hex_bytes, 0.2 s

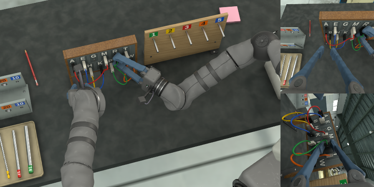R -74 1408 853, -83 -9 55, 9 -100 -2, 21. L -195 1395 733, -21 77 60, 98 14 16, 24. Camera 1585, 0 89 46, 100 0 0

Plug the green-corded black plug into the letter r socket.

800800800800800800B64800800800800800800CED
